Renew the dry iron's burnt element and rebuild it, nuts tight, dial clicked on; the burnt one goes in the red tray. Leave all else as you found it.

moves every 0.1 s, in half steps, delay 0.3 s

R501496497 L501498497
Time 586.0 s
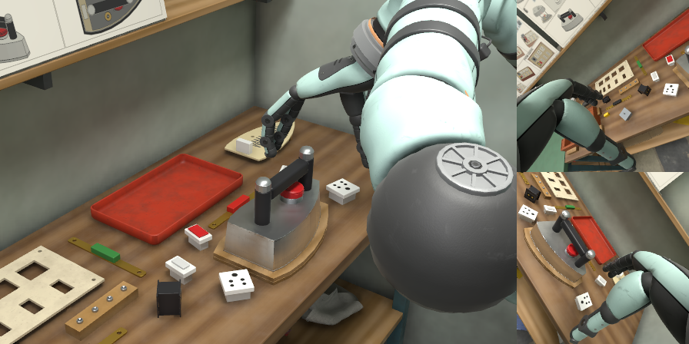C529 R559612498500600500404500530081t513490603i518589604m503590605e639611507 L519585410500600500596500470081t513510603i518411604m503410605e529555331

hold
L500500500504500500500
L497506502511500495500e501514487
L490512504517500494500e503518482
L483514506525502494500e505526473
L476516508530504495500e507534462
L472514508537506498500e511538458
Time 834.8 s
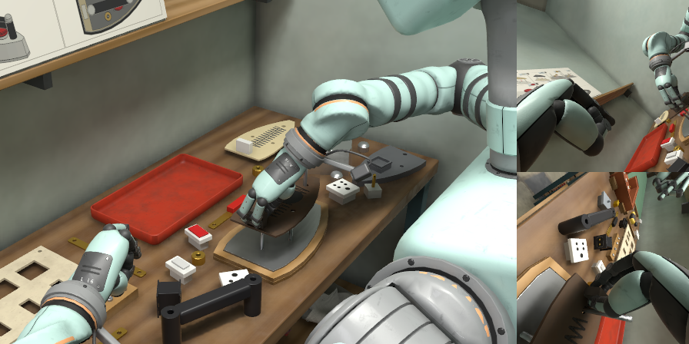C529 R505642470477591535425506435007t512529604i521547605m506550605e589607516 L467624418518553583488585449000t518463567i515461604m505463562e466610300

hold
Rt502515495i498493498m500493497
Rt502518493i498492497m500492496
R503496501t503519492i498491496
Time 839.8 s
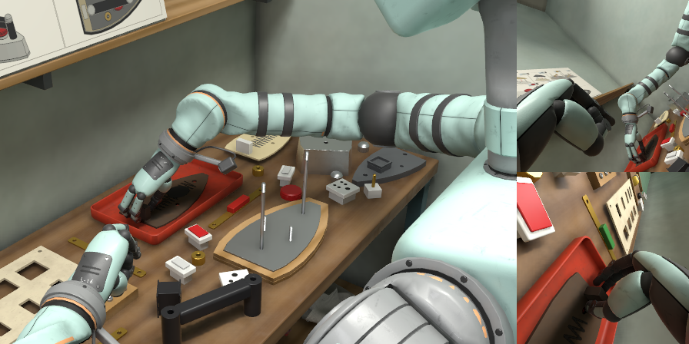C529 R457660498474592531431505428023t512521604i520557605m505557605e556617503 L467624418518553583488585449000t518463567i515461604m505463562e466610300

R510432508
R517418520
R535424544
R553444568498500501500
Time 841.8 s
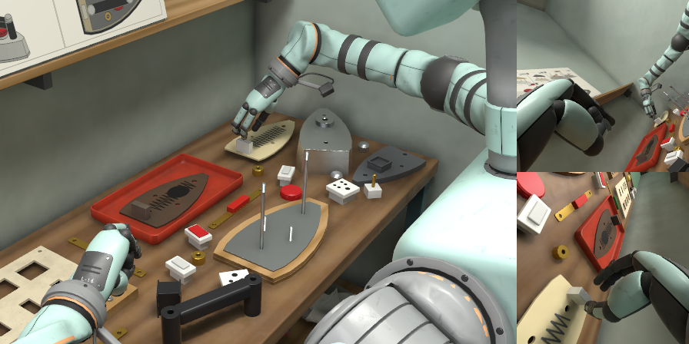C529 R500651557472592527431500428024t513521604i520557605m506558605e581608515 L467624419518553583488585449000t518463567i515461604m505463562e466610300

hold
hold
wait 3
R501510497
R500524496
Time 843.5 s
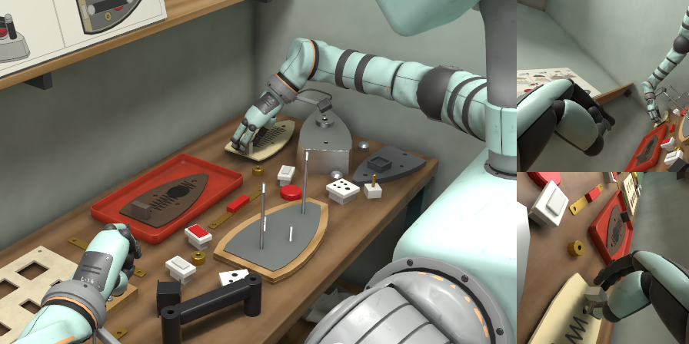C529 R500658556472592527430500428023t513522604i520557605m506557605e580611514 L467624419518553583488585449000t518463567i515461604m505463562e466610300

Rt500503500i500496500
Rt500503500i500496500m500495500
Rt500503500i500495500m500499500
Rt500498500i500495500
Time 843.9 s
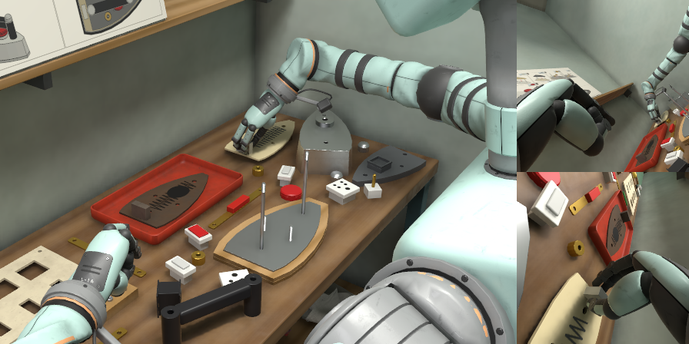C529 R500658556472592527430500428013t513526604i520552605m506552605e580611514 L467624419518553583488585449000t518463567i515461604m505463562e466610300

Ri500495500m499501500
Rt500505499i499499499m499496499
Rt501515496i499497498m499493497
Rt502522493i498494497m499490496
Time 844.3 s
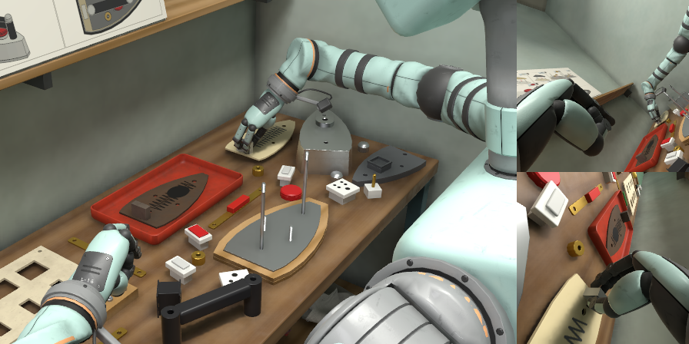C529 R500658556472592527430500428011t513526604i520547606m506551605e580611514 L467624419518553583488585449000t518463567i515461604m505463562e466610300

Rt503521492i498492496
Ri498491496m500490495
R502490496506500498500i498490496
R502480496512500497500t502518493
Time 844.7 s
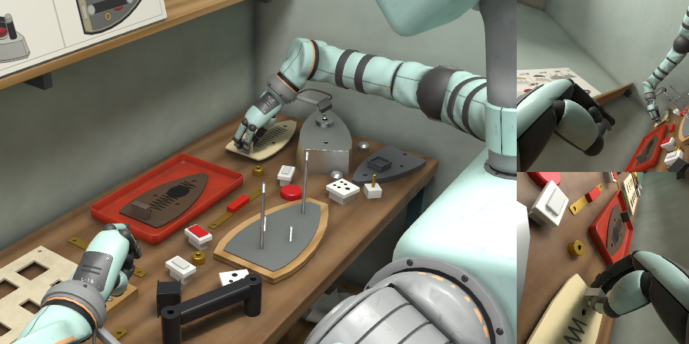C529 R500658556472592527430500428007t513528604i520547605m505549605e580611514 L467624419518553583488585449000t518463567i515461604m505463562e466610300

R502466496t501518493
R502450492503500501500
R503426475
R504412455
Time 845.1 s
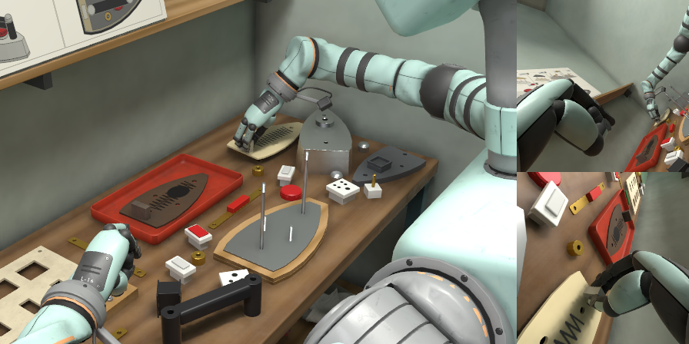C529 R500655556473591532431505428007t514529604i520548605m506548605e583609515 L467624419518553583488585449000t518463567i515461604m505463562e466610300

R506418427
R508434400
R508452386
R508464381
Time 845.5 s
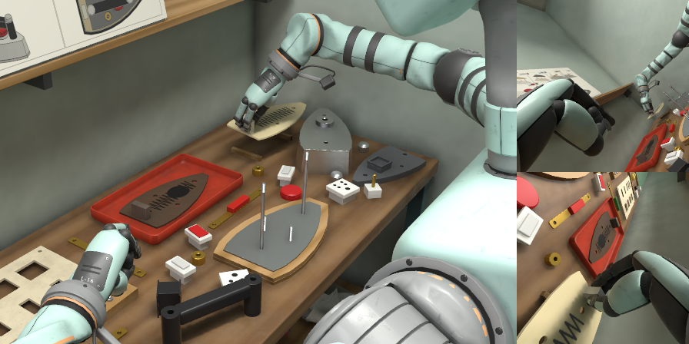C529 R500640550473590533430505428007t514529604i520548605m506548605e591602517 L467624419518553583488585449000t518463567i515461604m505463562e466610300

R509470379
R509470379
R509470379
R508470377
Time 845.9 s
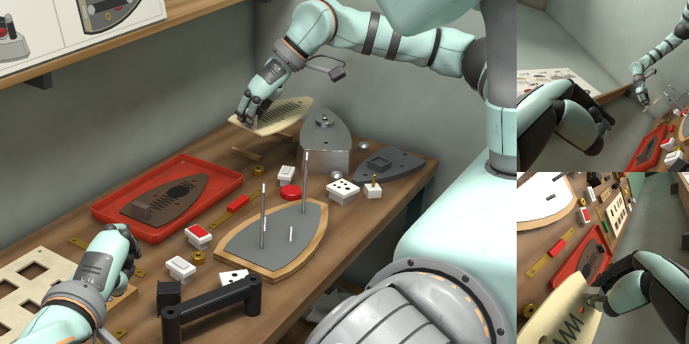C529 R502630525473590534430506429007t514529604i520548605m506548605e600598517 L467624419518553583488585449000t518463567i515461604m505463562e466610300

R508470377
R509472379
R509476383t499518493m499491496
R509484390
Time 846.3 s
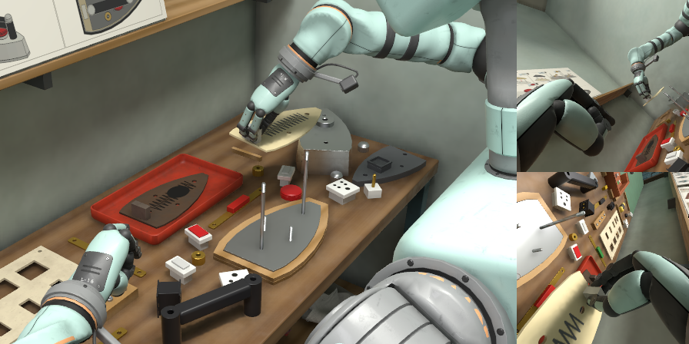C529 R503624499473590533430505429007t514529604i520548605m506548605e599595517 L467624419518553583488585449000t518463567i515461604m505463562e466610300

R507498418
R505510447
R503510475
hold
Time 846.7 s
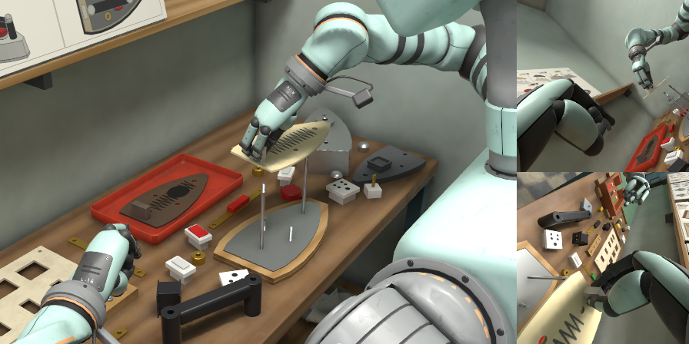C529 R504621475473590533430505429007t514529604i520548605m506548605e590595517 L467624418518553583488585449000t518463567i515461604m505463562e466610300

hold
hold
hold
hold
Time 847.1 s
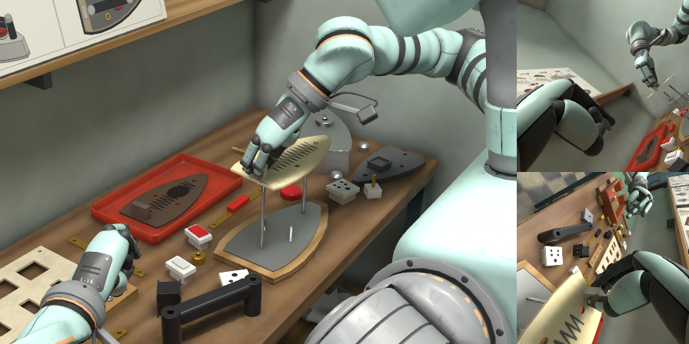C529 R505623470473591533430505428007t513529604i520548605m506548605e588596517 L467624419518553583488585449000t518463567i515461604m505463562e466610300

R503498501
hold
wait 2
R502502499500496500500
R502508499499490498500
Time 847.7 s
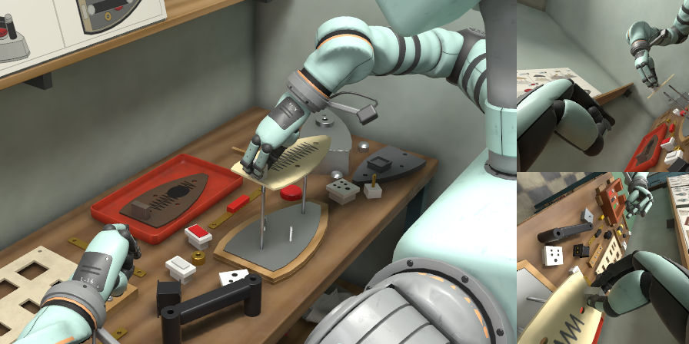C529 R505623470473591532431505428007t513529604i520548605m506548605e588596517 L467624418518553583488585449000t518463567i515461604m505463562e466610300

R502508499499486498500
R502508499499486498500
R502504499499492498500
hold
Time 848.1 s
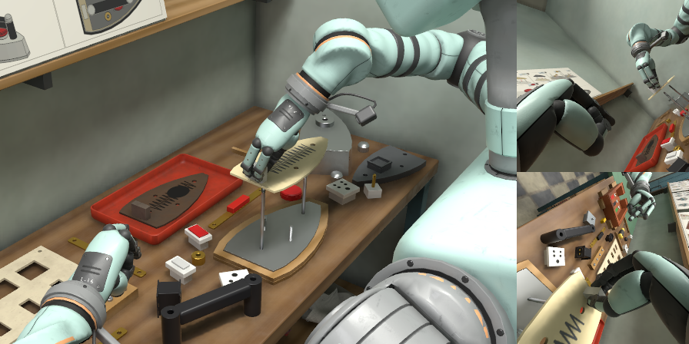C529 R505625470471591530435505424007t513529604i520548605m506548605e589598517 L467624418518553583488585449000t518463567i515461604m505463562e466610300

hold
R503504498
R504510500
R503512501i499491497
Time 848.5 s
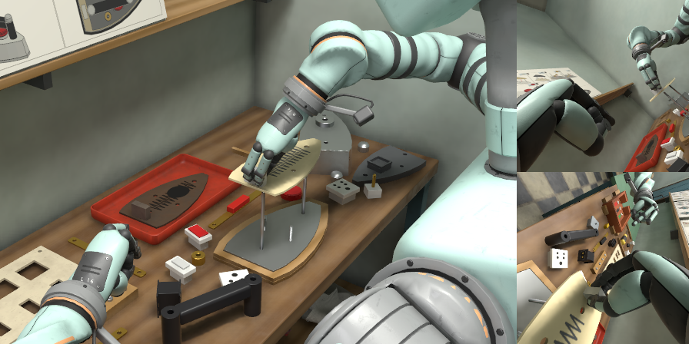C529 R504626470471591528438505422007t513529604i520548605m506548605e589598517 L467624418518553583488585449000t518463567i515461604m505463562e466610300

R503512501
R502512499
R503512498
hold
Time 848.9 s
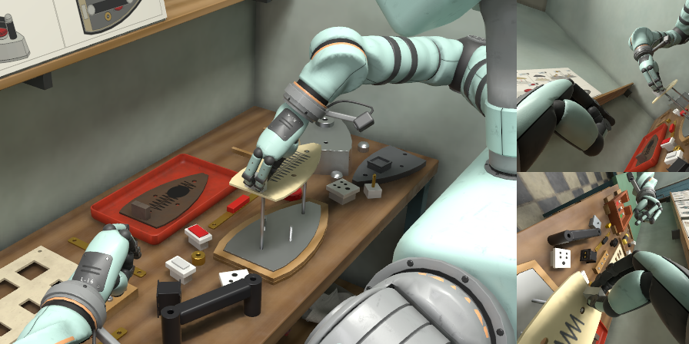C529 R505629470471591528438505422007t513529604i521548605m506548605e589600517 L467624418518553583488585449000t518463567i515461604m505463562e466610300

hold
hold
R503502501496500505500
R504510502493502507500
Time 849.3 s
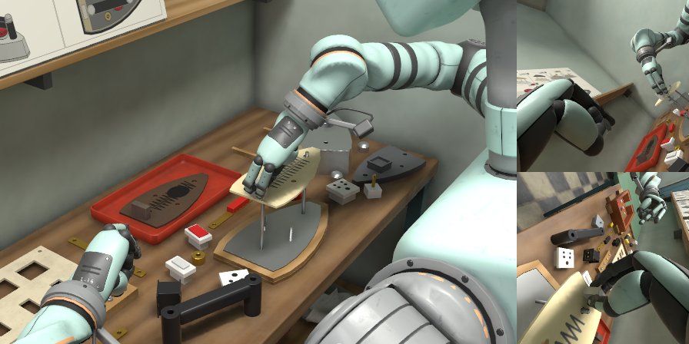C529 R505631470471591528438505422007t513529604i521548605m506549605e590601517 L467624418518553583488585449000t518463567i515461604m505463562e466610300

R504524502493502504500
R503536501
R502540499
R502540499
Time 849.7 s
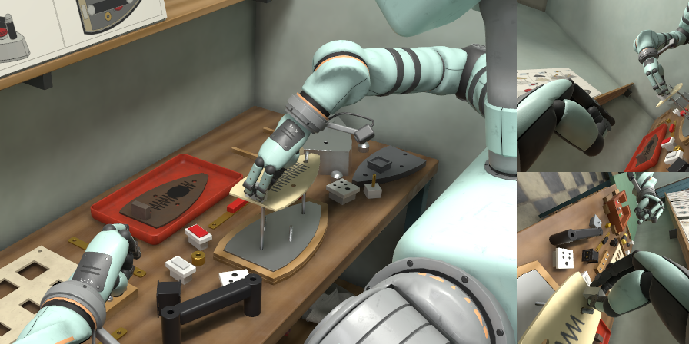C529 R505634470469592525437500422007t513529604i521547605m506549605e593604517 L467624418518553583488585449000t518463567i515461604m505463562e466610300

R503540498
R503534498
R502518499
hold
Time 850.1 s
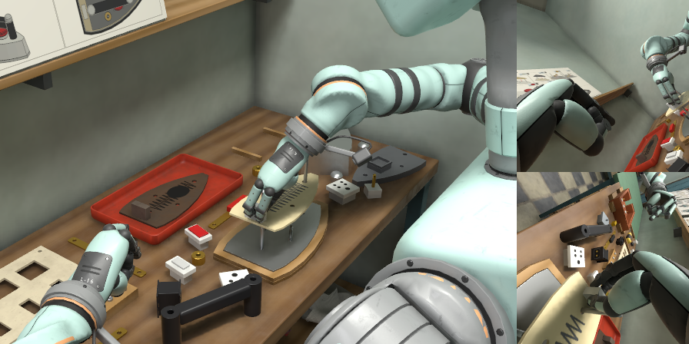C529 R505643470469592525437499422007t513529604i521547605m506549605e594610516 L467624418518553583488585449000t518463567i515461604m505463562e466610300

hold
hold
R502510499501502502500
R502524499e501510497
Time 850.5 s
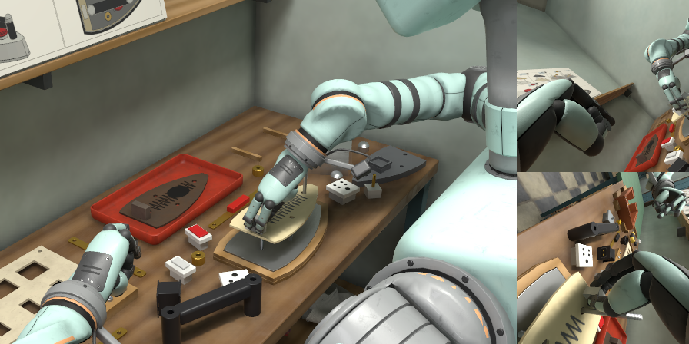C529 R505646470469592525437499422007t513529604i521547605m506549605e595611515 L467624418518553583488585449000t518463567i515461604m505463562e466610300

R502532499
R502536499502502499500
R502532499503500498500
R502522499505500497500
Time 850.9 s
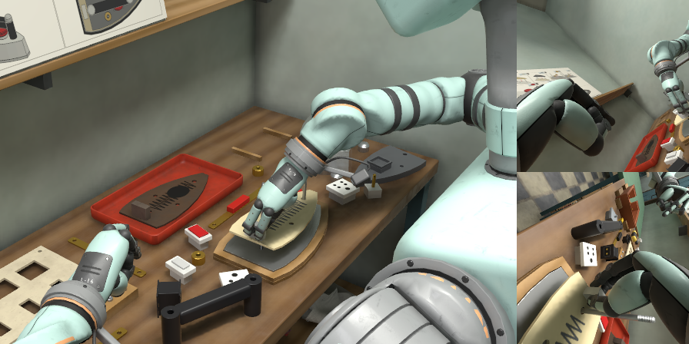C529 R505651470468591525437499423007t513529604i521547605m506549605e595613515 L467624418518553583488585449000t518463567i515461604m505463562e466610300

R502510499505500497500
R502500499
hold
hold
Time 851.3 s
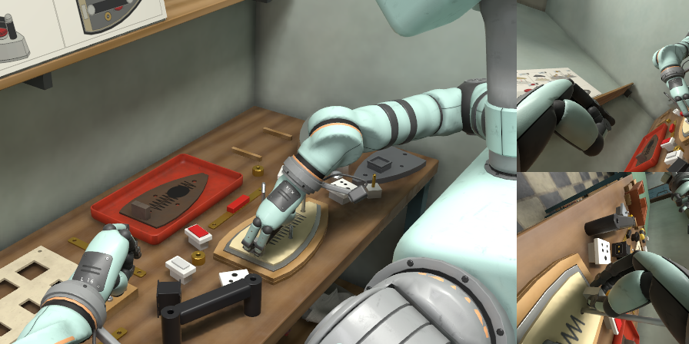C529 R505657470470591528436503423007t513529604i521547605m506549605e594616514 L467624418518553583488585449000t518463567i515461604m505463562e466610300

Rt500510497i499496498m499495498
Rt501500500i500499500m500499500
Rt500499500i500501500m500501500
Rt500499500i500502500m500502500
Rt500499500i500502500m500502500
Rt500498500i500503500m500503500
R502498499t499494500i500507500m500506500
Rt499495500i499506500m500505500
Rt499498500
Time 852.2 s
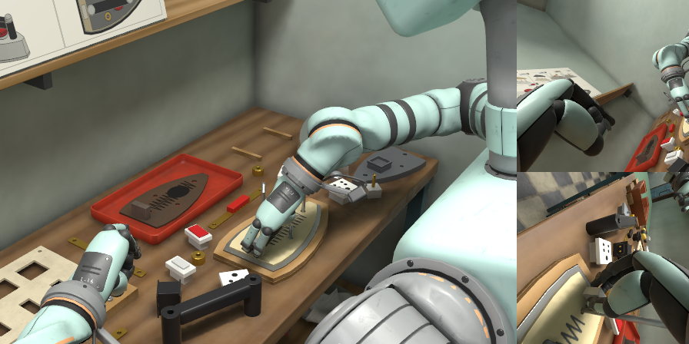C529 R505657470470591528437503423012t513526604i521550605m506551605e594616514 L467624418518553583488585449000t518463567i515461604m505463562e466610300

Rt499499500m499501500
Rt499499500
hold
hold
R502480499t498496500i500503500m500503500
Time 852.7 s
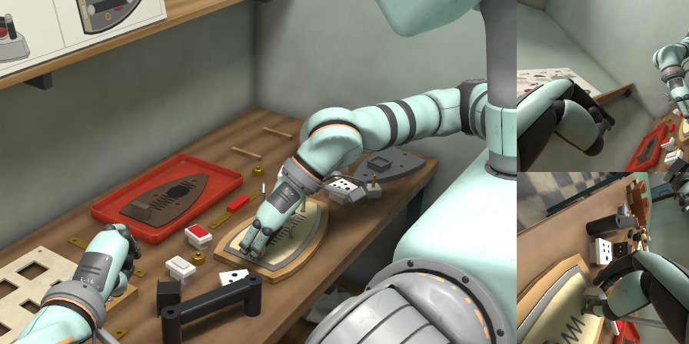C529 R505657470470591528437503423021t513523604i520556605m505556605e594616514 L467624418518553583488585449000t518463567i515461604m505463562e466610300

R502460499t498489500i500508500m500508500
R506450498t498486500i500509500m500509500
R513442494500498500500t499487500
R522420498499492498500t500496500e509446511
R534404505497482495500t501501500e521428511
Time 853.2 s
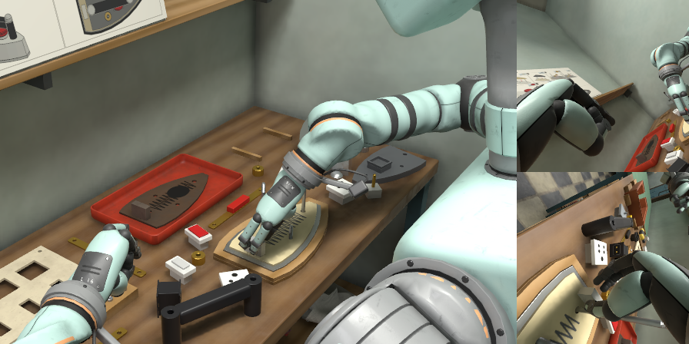C529 R505652470470591529436503423031t512517604i520561606m505561605e593613515 L467624418518553583488585449000t518463567i515461604m505463562e466610300

R545402523495460492500t501504500e539426506
R557412545494440487500e546438502
R561438570494420483500
R562466586493402478500
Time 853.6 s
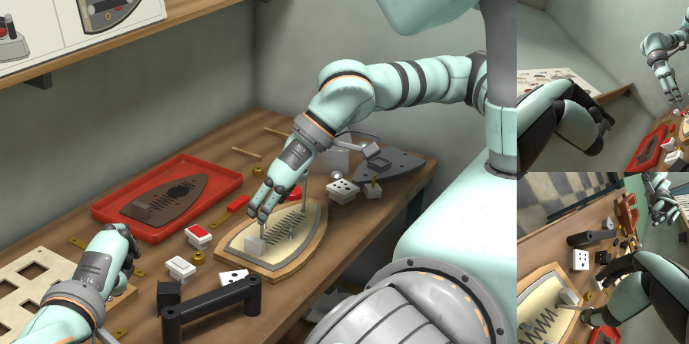C529 R511634471470592524445504417042t512511604i520565606m505565605e599599517 L467624418518553583488585449000t518463567i515461604m505463562e466610300

R560484595497394476500
R560496595503394475500
R559500593508394476500
R558498589512394478500
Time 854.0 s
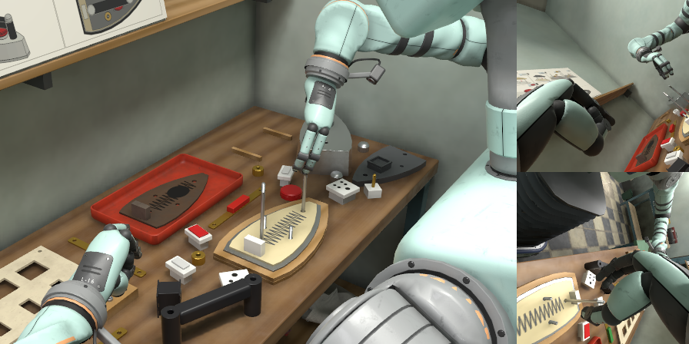C529 R524623486474596502507504400040t513513604i520565606m505565605e601591517 L467624419518553583488585449000t518463567i515461604m505463562e466610300

R558498589519396481500
R561500589523396483500e482406478
R564500590525396487500e506410475
R565500592526394493500e537440479
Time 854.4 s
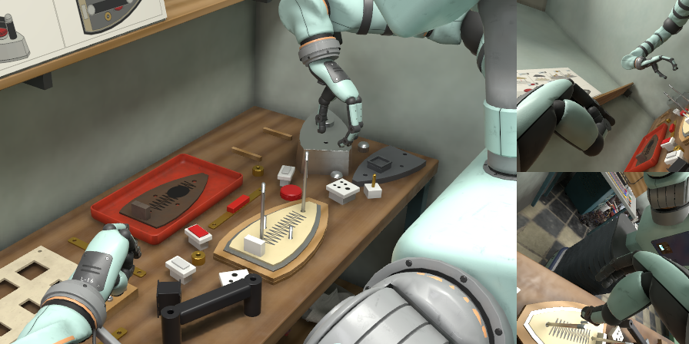C529 R537624506491599494576503436040t513513604i520565606m505565605e593577516 L467624419518553583488585449000t518463567i515461604m505463562e466610300

R566508593527394497500
R566522590524396501500
R558550581522408505500
R549578566519424507500
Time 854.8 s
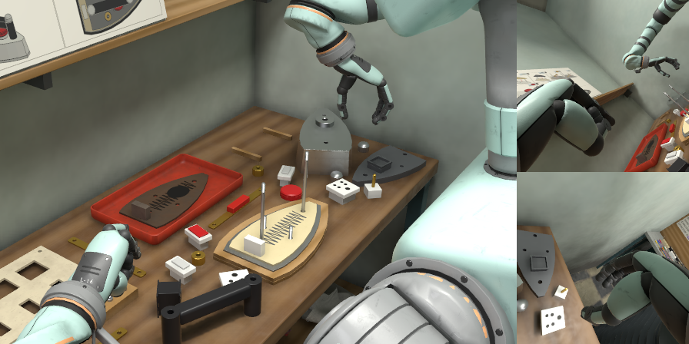C529 R551625526497600508600502509040t513513604i520565606m505565605e602564512 L467624418518553583488585449000t518463567i515461604m505463562e466610300

R532594544513448506500
R519596523508470505500
R511580510504484502500
R506556501
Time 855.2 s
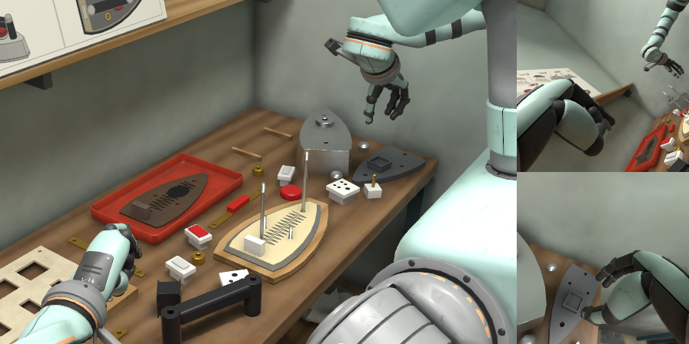C529 R562638543485598516575500566040t513513604i520565606m505565605e619570509 L468624419518553583488585449000t518463567i515461604m505463562e466610300

R503528498
R503508498
hold
hold
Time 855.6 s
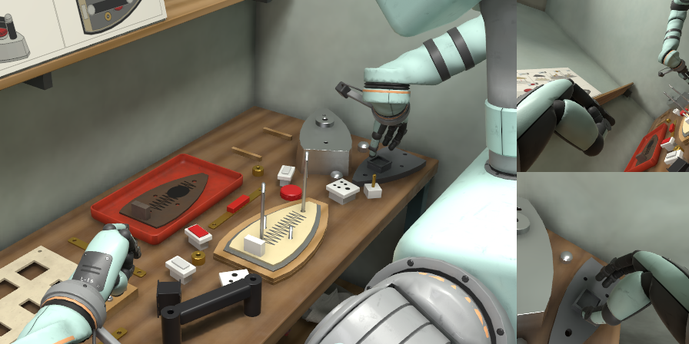C529 R563654545483597517568500573040t513513604i520565606m505565605e617573510 L467624419518553583488585449000t518463567i515461604m505463562e466610300

R500510500
R500524500
R499526498
R501520497
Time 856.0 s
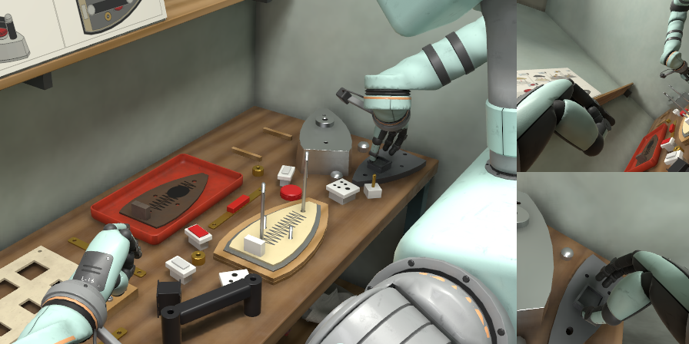C529 R563655545482597517568500573040t513513604i520565606m505565605e617574511 L468624419518553583488585449000t518463567i515461604m505463562e466610300

R502510499
R503506498498498501500
hold
hold
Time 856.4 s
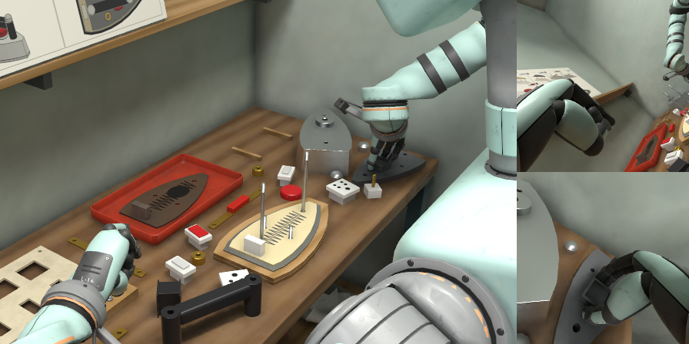C529 R563659545483597517568499573040t513513604i520565606m506566604e614575512 L467624418518553583488585449000t518463567i515461604m505463562e466610300

Rt500503500i500497500m499498501
Rt500508500i500491500m499493501
Rt500512500i500488500m499489501
Ri500494500
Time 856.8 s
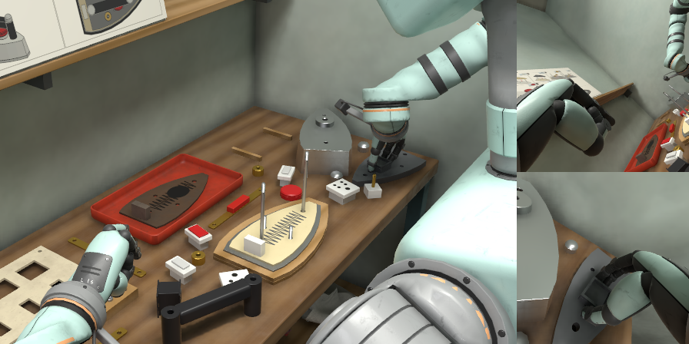C529 R563660545483597517568499574039t513513604i520565606m506565604e615575512 L467624418518553583488585449000t518463567i515461604m505463562e466610300

Rt500501500m500495501
Rt501514496i498491497m500500499
Rt502528490i498484495m499494497
Rt504537483i497479492m499489495
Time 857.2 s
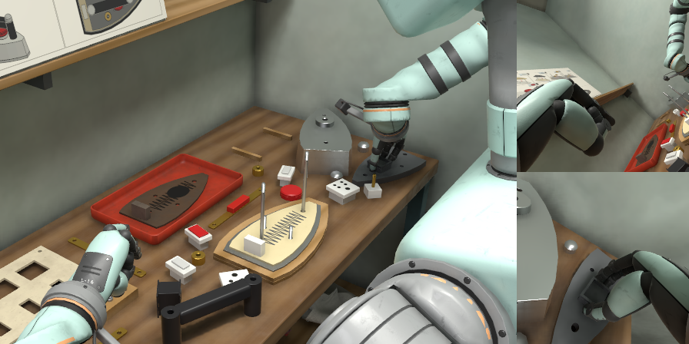C529 R563659545483597517568499573030t513517605i521560606m506559605e615575512 L467624418518553583488585449000t518463567i515461604m505463562e466610300

Rt503535485
R502500499t504535484i497477492m499487496
R500496500
hold
R502496499500500500500
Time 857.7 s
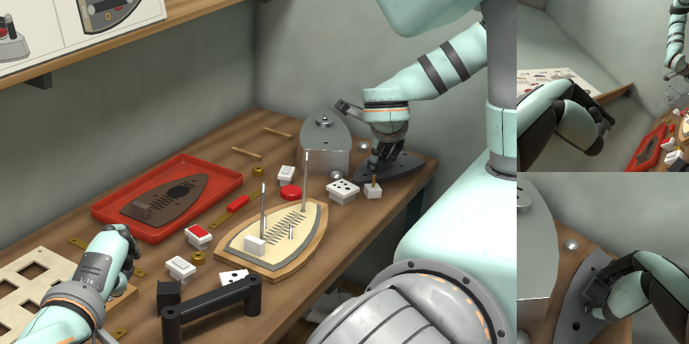C529 R563660545482597517568500573027t513520604i520560606m505559603e615575512 L467624418518553583488585449000t518463567i515461604m505463562e466610300

R502492499502500496500
R499488498506500491500
R499486498507500489500
R499482498505500490500
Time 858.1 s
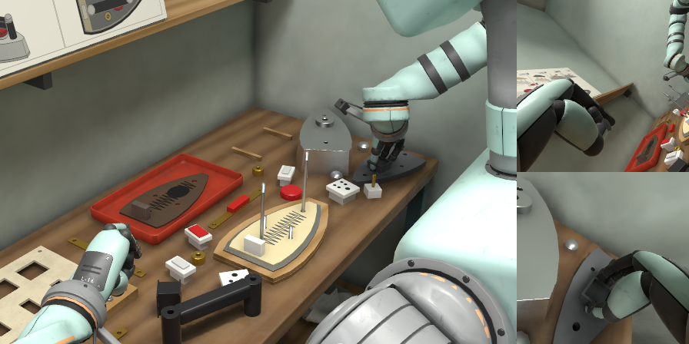C529 R563660545483597517568499573027t513520604i520559606m505559604e614575512 L467624419518553583488585449000t518463567i515461604m505463562e466610300

R500470496503498493500
R501454494
R501436494502502499500t504534485i497476491m500485494
R497414492502508499500
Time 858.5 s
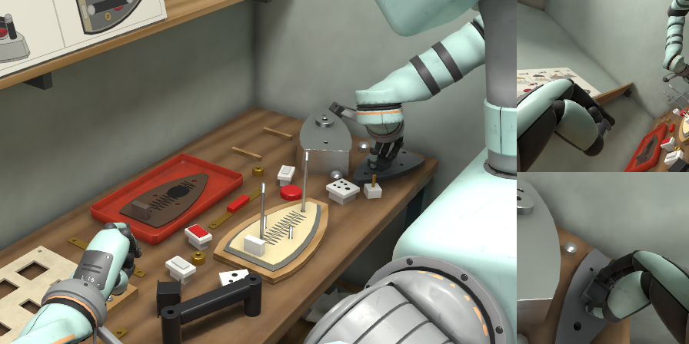C529 R563658546490597520568492573027t513521604i521560606m505560605e612574512 L467624419518553583488585448000t518463567i515461604m505463562e466610300

R491404486502516499500
R487404482502524499500
R482416478502530499500e462476503
R478430473501536497500e448474507
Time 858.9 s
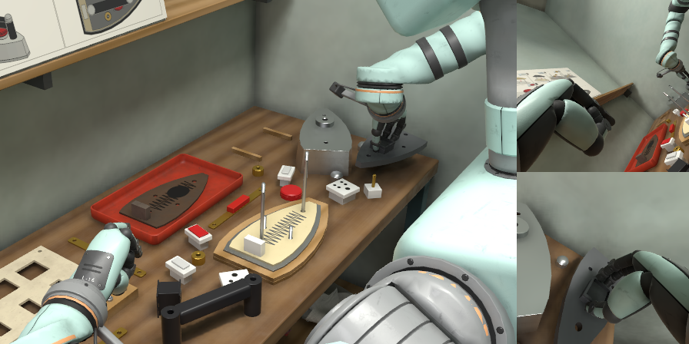C529 R563644545491598520570492571027t511521604i522560606m506561605e617571510 L468624419518553583488585449000t518463567i515461604m505463562e466610300

R477446472501540497500e439476508
R476458470502540499500e435478506
R475468471502540499500e433476502
R476474473501542497500t508534485m499484493e433474499
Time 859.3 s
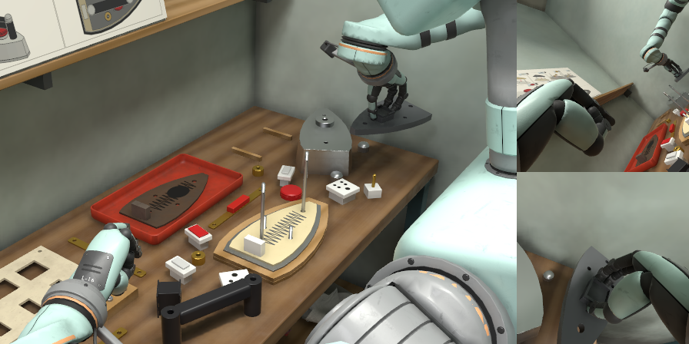C529 R559629540496598521585492552027t510521604i522559606m506561605e609566511 L467624419518553583488585449000t518463567i515461604m505463562e466610300

R477480472501542497500e437476497
R479484471502542499500e440486498
R479486471502542499500e442494499
R477490472501540497500e446494496
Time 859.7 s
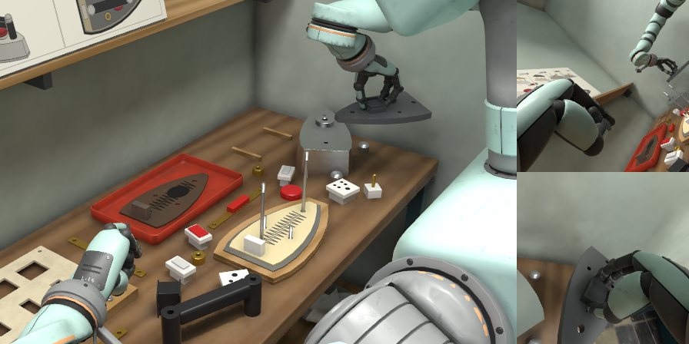C529 R554624535503598521597492523027t511521604i522560606m506561605e597561511 L467624419518553583488585448000t518463567i515461604m505463562e466610300

R478492473501540497500e448498497
R478490473502540499500e457504499
R479492471500540500500e464506499
R479492471500540500500e463504497
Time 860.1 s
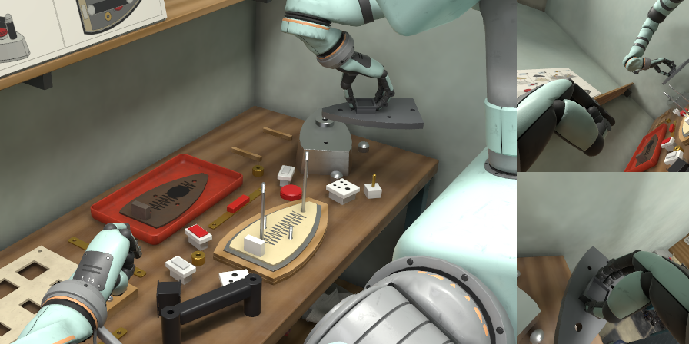C529 R549623529510598520599491492027t512521604i522560606m506560605e588560511 L467624419518553583488585448000t518463567i515461604m505463562e466610300

R478492473499542498500e465504496
R478492473499542498500e466508498
R480492472500540500500e474510500
R480492472500540500500t507534485i495475491e479512501
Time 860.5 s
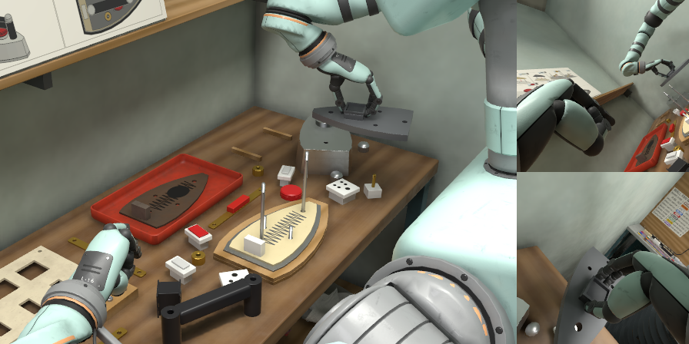C529 R544623524516597516592491462027t513521604i522560606m506560605e581561510 L467624419518553583488585449000t518463567i515461604m505463562e466610300

R480492472500540500500e483516503
R481492474499540498500e485514502
R481492474497542499500e488514503
R480492472498542501500e496518505
